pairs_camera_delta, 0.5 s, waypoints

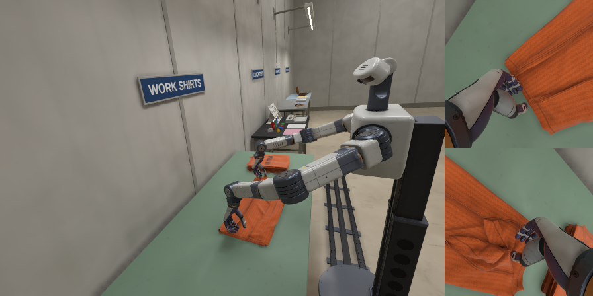R 290 201 1464, 54 84 5, -71 41 58, 30, tips 15 24 124, 21 69 126, 4 70 125, -13 70 122, -27 72 109. L 90 399 1027, 53 85 5, 71 -41 -57, 30, tips 15 -24 124, 21 -69 125, 4 -69 126, -13 -70 121, -28 -72 109. Base. Camera 795, -11 -94 -33

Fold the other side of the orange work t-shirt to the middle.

R: position x=+68 y=-186 z=-4 rotation rx=+14.9 ry=-11.1 rz=+26.7 grip=+1 thumb thumb_x=+0 thumb_y=+0 thumb_z=+0 index index_x=+0 index_y=+0 index_z=+0 middle middle_x=+0 middle_y=+0 middle_z=+0 ring ring_x=+0 ring_y=+0 ring_z=+0 little little_x=+0 little_y=+0 little_z=+0 | L: position x=+41 y=-187 z=-45 rotation rx=+15.0 ry=-11.2 rz=+26.4 grip=-1 thumb thumb_x=+0 thumb_y=+0 thumb_z=+0 index index_x=+0 index_y=+0 index_z=+0 middle middle_x=+0 middle_y=+0 middle_z=+0 ring ring_x=+0 ring_y=+0 ring_z=+0 little little_x=+0 little_y=+0 little_z=+0 | base forward=+0 left=+0 turn_left=+0.0
